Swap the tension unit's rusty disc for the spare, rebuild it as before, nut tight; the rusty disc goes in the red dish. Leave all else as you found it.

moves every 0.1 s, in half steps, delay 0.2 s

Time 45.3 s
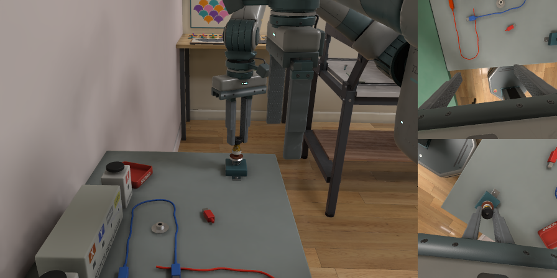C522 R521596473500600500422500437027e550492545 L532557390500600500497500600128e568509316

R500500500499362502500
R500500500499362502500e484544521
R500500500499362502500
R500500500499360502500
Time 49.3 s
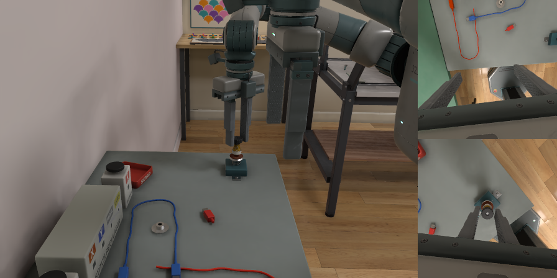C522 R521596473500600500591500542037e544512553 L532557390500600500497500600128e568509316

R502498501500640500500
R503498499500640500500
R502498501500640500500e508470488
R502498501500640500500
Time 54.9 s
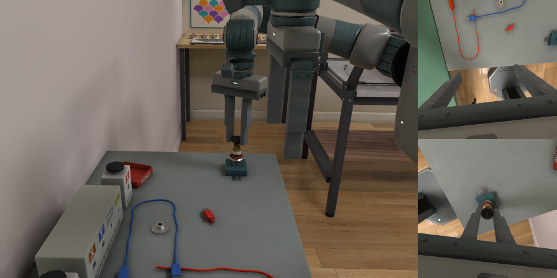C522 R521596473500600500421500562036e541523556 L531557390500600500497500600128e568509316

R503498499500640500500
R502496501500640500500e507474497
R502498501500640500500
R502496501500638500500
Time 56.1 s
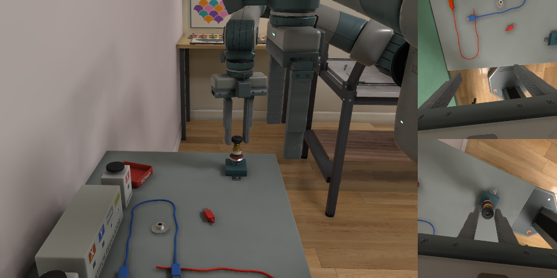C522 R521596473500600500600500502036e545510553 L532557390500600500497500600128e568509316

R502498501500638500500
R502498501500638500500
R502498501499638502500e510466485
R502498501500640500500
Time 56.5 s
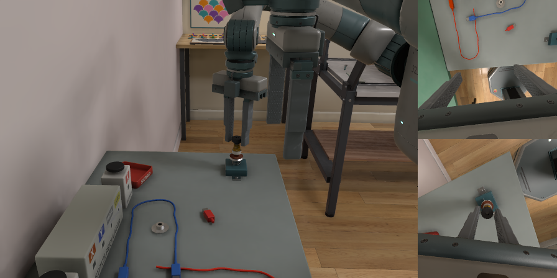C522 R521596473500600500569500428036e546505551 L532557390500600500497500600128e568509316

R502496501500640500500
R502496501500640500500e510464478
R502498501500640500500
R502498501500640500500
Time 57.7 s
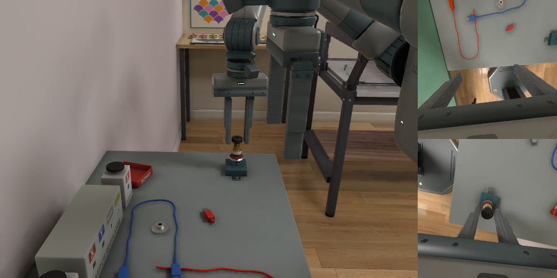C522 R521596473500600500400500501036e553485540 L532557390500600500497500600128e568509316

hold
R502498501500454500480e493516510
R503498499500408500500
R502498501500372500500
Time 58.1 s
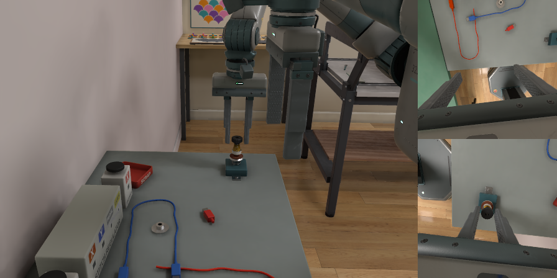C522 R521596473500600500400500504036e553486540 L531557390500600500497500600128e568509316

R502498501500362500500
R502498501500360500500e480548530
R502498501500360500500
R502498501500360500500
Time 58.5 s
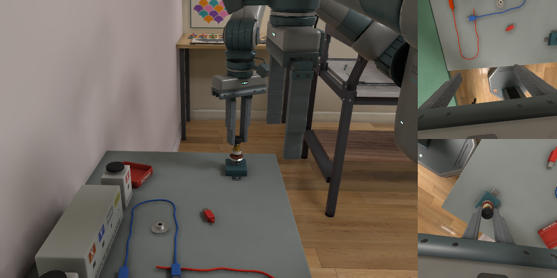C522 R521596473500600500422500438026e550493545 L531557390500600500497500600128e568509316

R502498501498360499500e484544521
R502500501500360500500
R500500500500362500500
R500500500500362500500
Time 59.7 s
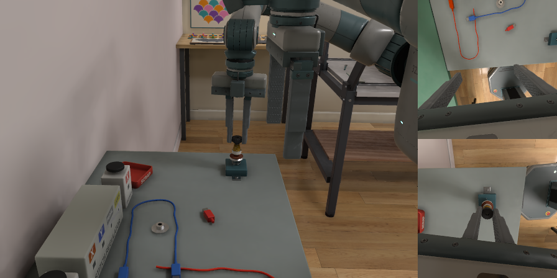C522 R521596473500600500600500501026e544512554 L532557390500600500497500600128e568509316

R503500499500362500500e492526502
R503500499500360500500
R503498499500360500500
R503498499500360500500e492530502
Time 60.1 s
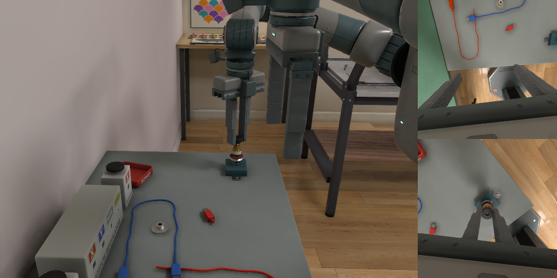C522 R521596473500600500567500574026e543516555 L531557390500600500497500600128e568509316

R503498499500360500500
R503496499500360500500e494522501
R503496499500360500500
R502496501500362500500e494522501
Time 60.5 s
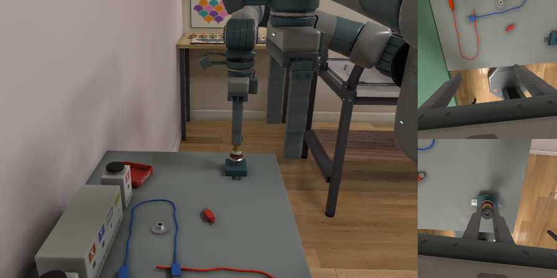C522 R521596473500600500490500600026e542521555 L532557390500600500497500600128e568509316

R502496501500368500500
R502496501500406500500
hold
hold
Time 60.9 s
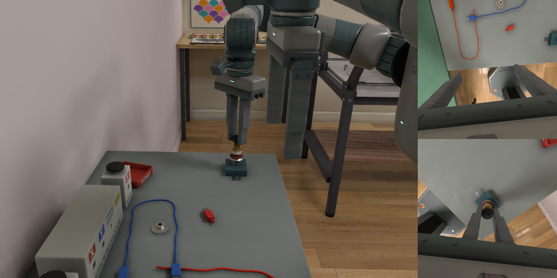C522 R521595473500600500422500562026e541524556 L532557390500600500497500600128e568509316

hold
hold
R502488501
R504478498e502484497
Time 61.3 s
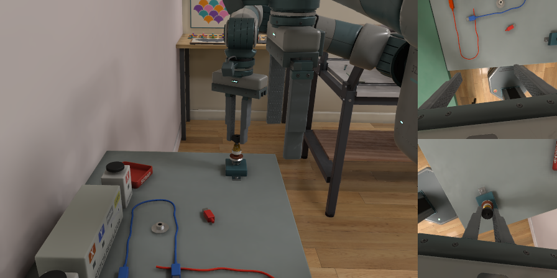C522 R521595473500600500415500552026e541525556 L532557390500600500497500600128e568509316

R513468484499508502500
R525468466500516500500
R542480439500526500500
R554502418500534500500
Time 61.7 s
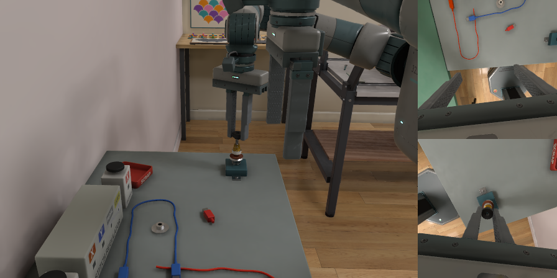C522 R523591471499600500417499555026e541521554 L532557390500600500497500600128e568509316

R557538413498538499500e468502422
R550570423498540499500e467522426
R533596450498542499500e472542448
R518606476498540499500e478556469
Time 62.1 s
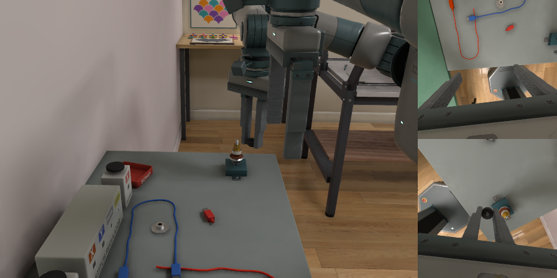C522 R531595457500600501430499571026e536520541 L532557389500600500497500600128e568509316

R509594494500536500500
R504576501500528500500
R502552501499518502500
R502534501
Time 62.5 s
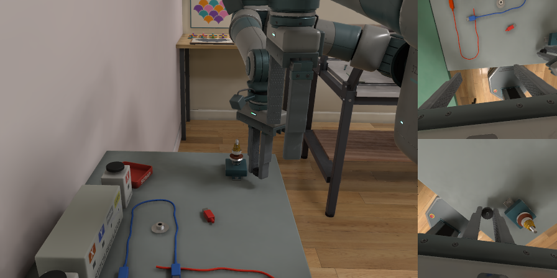C522 R533612454500600501447500585026e533528537 L531557390500600500497500600128e568509316

R502516501
R502506501
hold
hold
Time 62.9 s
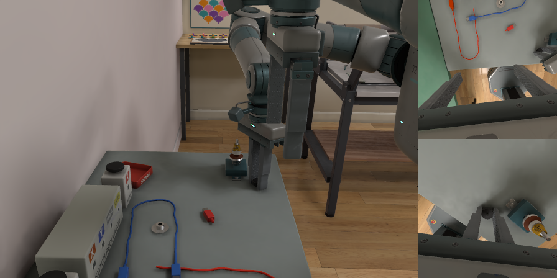C522 R533616454500600500451500587026e532531537 L532557390500600500497500600128e568509316

R502500501500500500513
hold
hold
hold
R502492501
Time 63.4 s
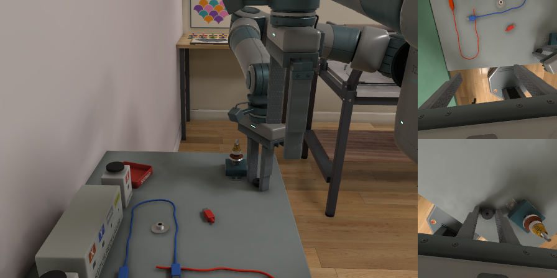C522 R533617454500600500451500587039e532531537 L531557390500600500497500600128e568509316

R502480501
R501460503
R501438503
R499416504
R500398507e517440511
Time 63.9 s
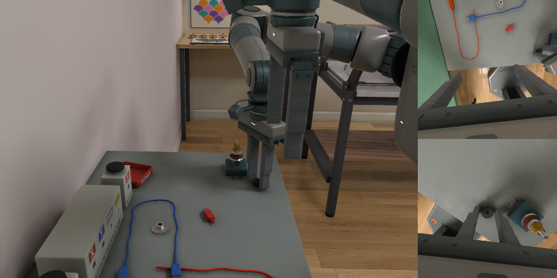C522 R533613454500600500451500587039e533528537 L531557390500600500497500600128e568509316

R490392520500500500481e522438524
R476400544e529446543
R460424569
R449456589
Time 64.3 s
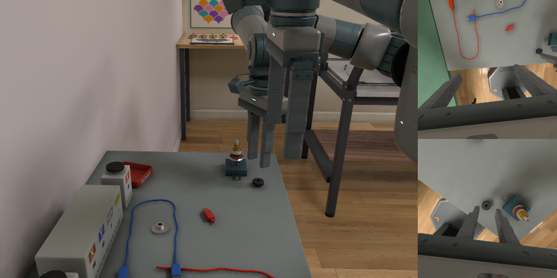C522 R532596456499600500451500587039e537518541 L532557389500600500497500600128e568509316

R449492586
R459522571
R475540546
R489544524
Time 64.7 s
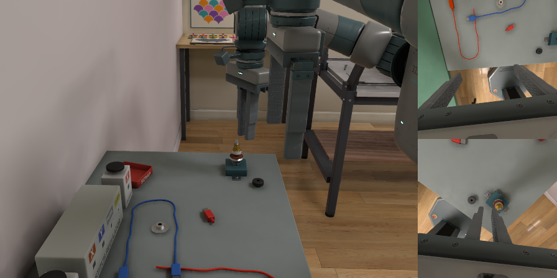C522 R524590469500600500451500587020e542519553 L532557390500600500497500600128e568509316

R497542508
R502540501
R503536499e493518496
R503532499e495514497
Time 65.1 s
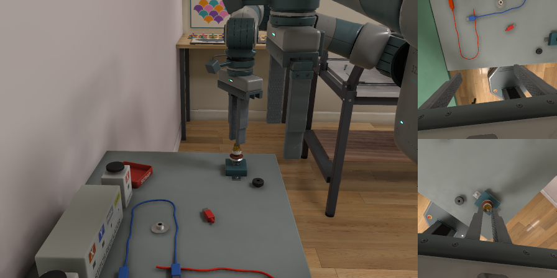C522 R521597473500600500451500587020e541524556 L532557390500600500497500600128e568509316

R502522501
R502514501
hold
R502508501500500500494
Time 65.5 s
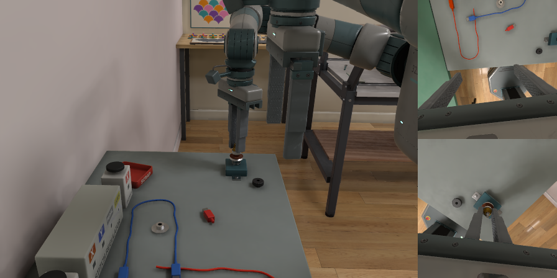C522 R521601473500600500451500587021e541525555 L532557390500600500497500600128e568509316

hold
hold
hold
hold
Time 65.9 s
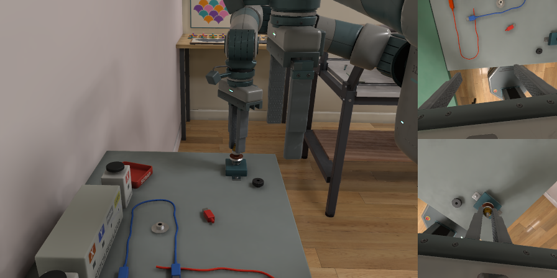C522 R521601473499600500451500587020e541525555 L532557390500600500497500600128e568509316

hold
R502498501
R502488501
R502474501
R502462501
R502454501
R501454498
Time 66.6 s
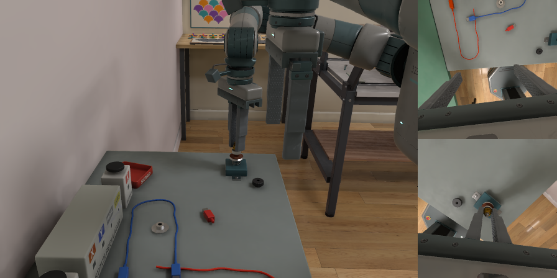C522 R521599473500600500451500587020e541524555 L531557390500600500497500600128e568509316

R500456481
R502464456
R501482422e471482424
R498502396e462492401
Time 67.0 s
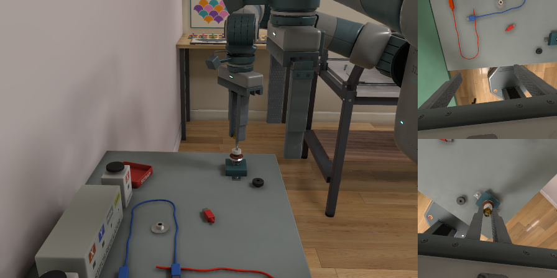C522 R521591471500600500451500587020e541520553 L532557390500600500497500600128e568509316

R499536387e457512393
R500566397e459538402
R501594429e467556430
R501606462e476564460
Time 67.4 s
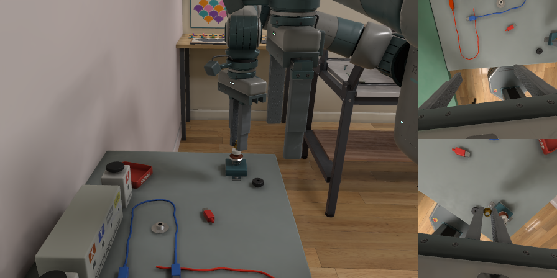C522 R521595453500600501451499587020e534520536 L532557389500600500497500600128e568509316

R502598487e484562485
R502580497e490550493
R503556499
R502536501
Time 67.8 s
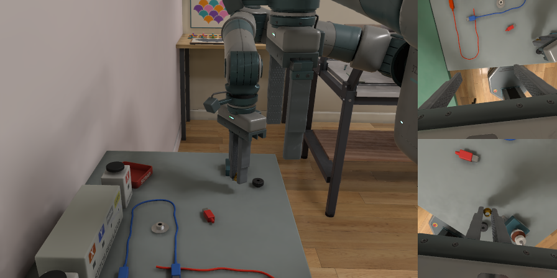C522 R521612448500600500451500587020e531530530 L531557390500600500497500600128e568509316

R502516501
hold
hold
R503502502500500500513
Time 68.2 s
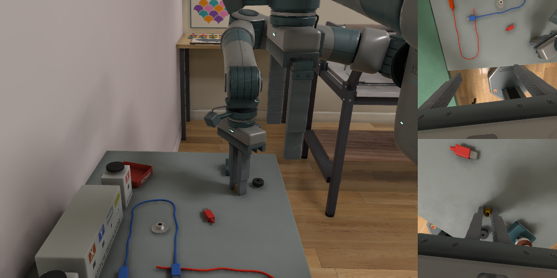C522 R521617447500600500451500587020e531533530 L532557389500600500497500600128e568509316

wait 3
R502498501
R502488501
R502472501
R502446501
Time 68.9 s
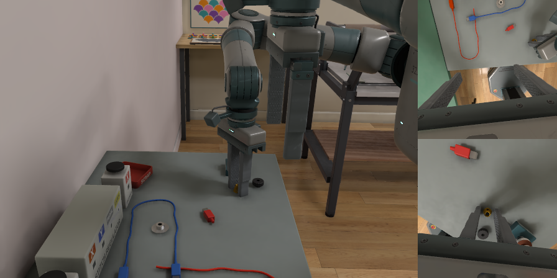C522 R521617447500600500451500587033e531533530 L532557390500600500497500600128e568509316

R502422504
R501398510
R503386521500500500505
R503392550e525442545
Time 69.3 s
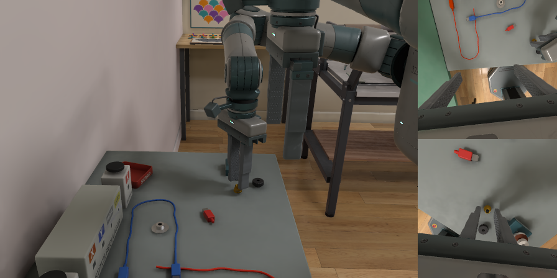C522 R521608448500600500451500587033e532526531 L532557390500600500497500600128e568509316

R505412577e533454574
R505446606e539472597
R506476616
R504510600
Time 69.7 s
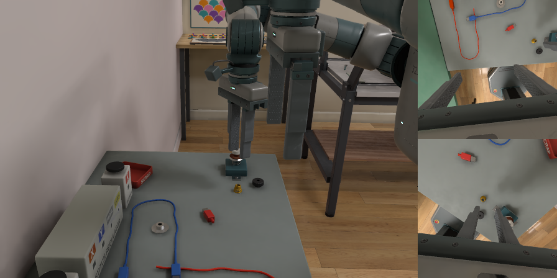C522 R521591456499600500451499587038e537517542 L532557389500600500497500600128e568509316

R504532574
R504546541
R502546518
R502544504
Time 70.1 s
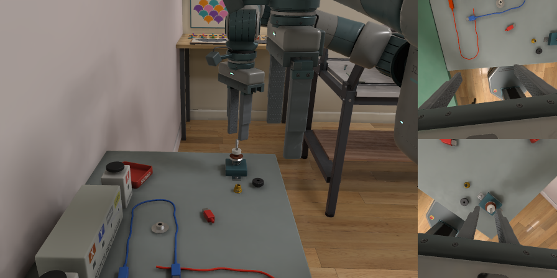C522 R521592472500600500451500587038e542521555 L532557390500600500497500600128e568509316

R503542499
R503536499
R502530501
R502518501
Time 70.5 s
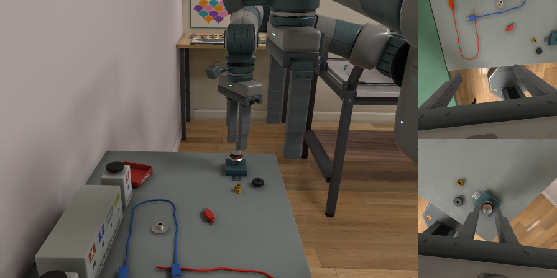C522 R521600473500600500451500587038e541525556 L532557390500600500497500600128e568509316

hold
hold
R502498501500500500480
hold
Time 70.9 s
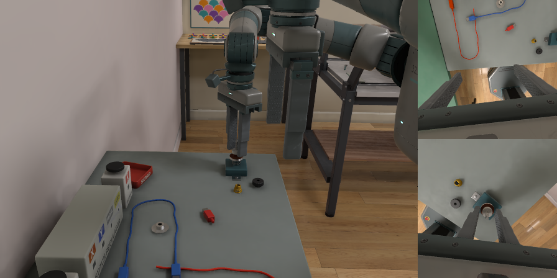C522 R521603473500600500451500587038e541527556 L532557390500600500497500600128e568509316

hold
hold
hold
hold
R503488499
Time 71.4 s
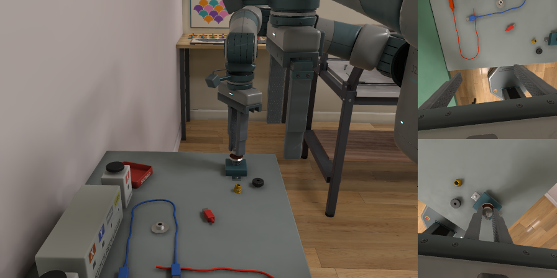C522 R521603473500600500451500587023e541527556 L532557390500600500497500600128e568509316

R503478499e503486499
R503464499e504478498
R502458501e506474499
R502452501
R498452499
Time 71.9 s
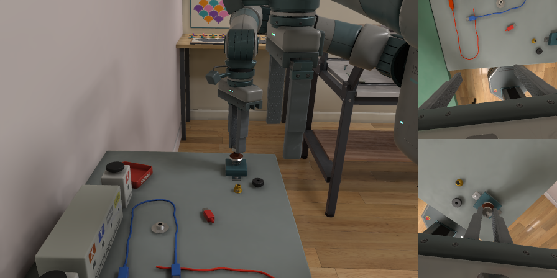C522 R521600473500600500451500587023e541524555 L532557390500600500497500600128e568509316

R490454486
R479462467
R460480440
R445504419
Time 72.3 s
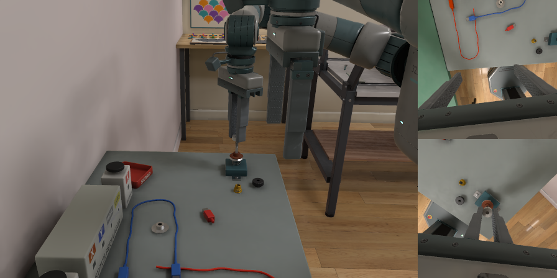C522 R520592472500600500451500587023e541520553 L532557390500600500497500600128e568509316

R443540415e459524409
R451572425e463540421
R468596453
R484606477
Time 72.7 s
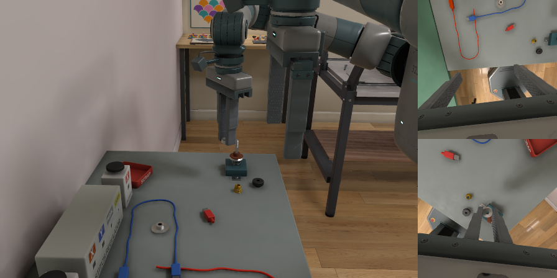C522 R512594459501600501451500587023e535522539 L531557389500600500497500600128e568509316

R496596495
R502578501
R502552501
R502534501
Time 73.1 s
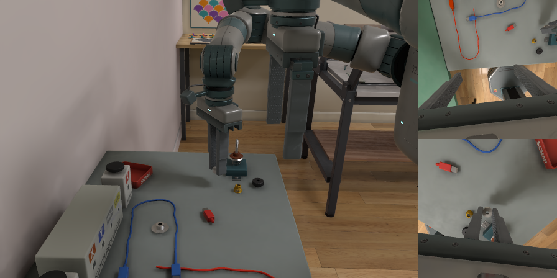C522 R508611455500600501451500587023e532532535 L531557390500600500497500600128e568509316

R502518501
hold
hold
R503500502498500499513
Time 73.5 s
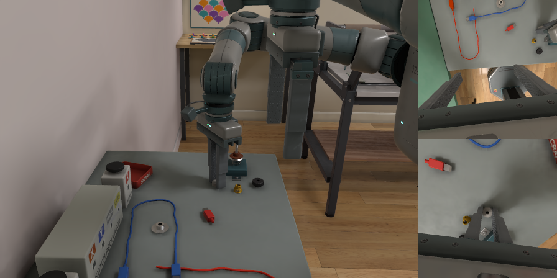C522 R508617455500600500451499587023e532535535 L532557390500600500497500600128e568509316

hold
R502500501
hold
R502498501
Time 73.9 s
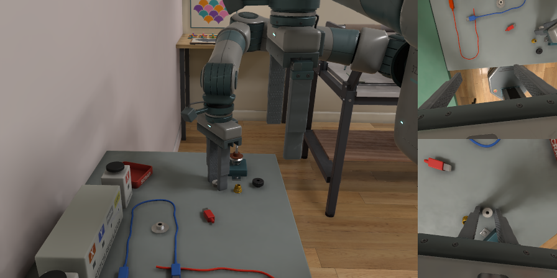C522 R508617455500600500451500587036e532535535 L532557390500600500497500600128e568509316

R502488501
R502472501
R502448501
R503426502e507454500
R504404505
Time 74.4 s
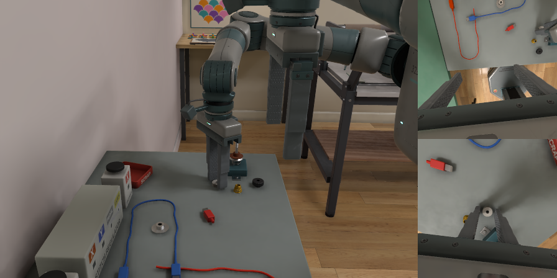C522 R508613455500600500451500587036e532533536 L531557390500600500497500600128e568509316

R510390511500500500494
R522392531
R539408554
R555440577
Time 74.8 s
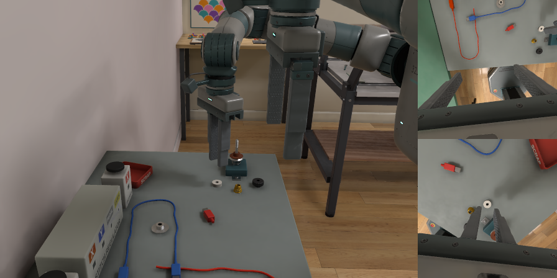C522 R510596456500600500451500587030e534523538 L532557389500600500497500600128e568509316

R560472587
R554508578
R541532558e520516554
R524550532e507522529
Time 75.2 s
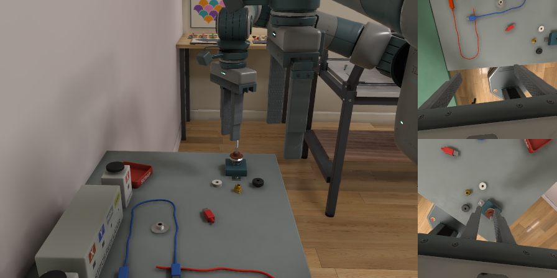C522 R519589469499600500451500587030e541519552 L532557390500600500497500600128e568509316

R511554512
R505556503
R503554499
R502546501
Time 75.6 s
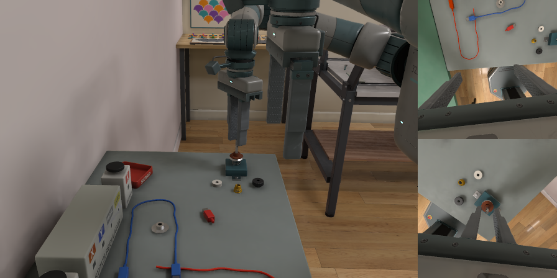C522 R521598473500600500451500587030e541523556 L532557390500600500497500600128e568509316

R502534501
R502518501
hold
hold
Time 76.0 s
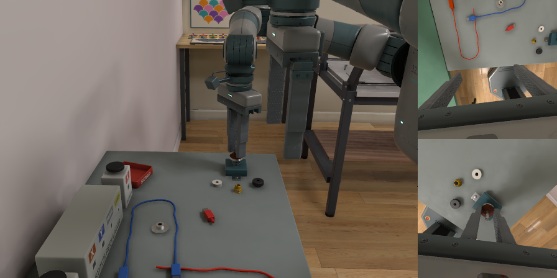C522 R521605473500600500451500587030e540527556 L531557390500600500497500600128e568509316

R502498501500500500481
hold
hold
hold
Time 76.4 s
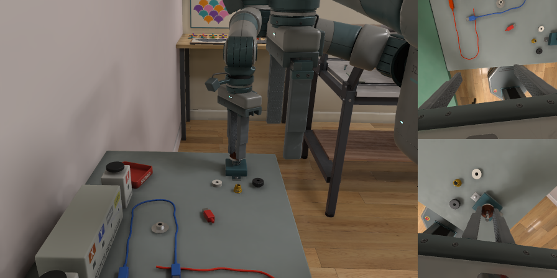C522 R521605473500600500451500587015e540528556 L532557390500600500497500600128e568509316

hold
R502498501500500500495
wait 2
R503490499
R503478499
R503458499
R502444501
R502436501
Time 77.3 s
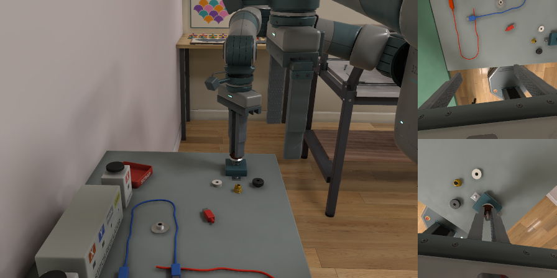C522 R521604473500600500451500587015e541526556 L531557390500600500497500600128e568509316

R497434501e508462495
R482444498500504500500
R461458494500508500500
R428480489502516501500
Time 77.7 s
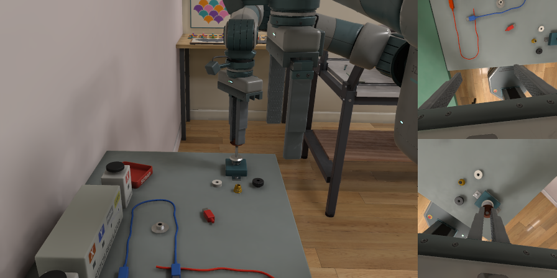C522 R521593473501600500451500587015e542520555 L532557390500600500497500600128e568509316

R402496486502522501500
R382506483501524503500
R375508483499524502500e472516441
R373510482501524503500e471516431
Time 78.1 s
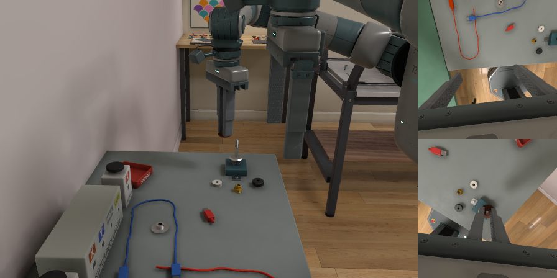C522 R508590471501600500459500591015e539521549 L532557390500600500497500600128e568509316

R373510482501526503500e470514421
R373512482501526503500
R373514482501526503500
R373522482501526503500
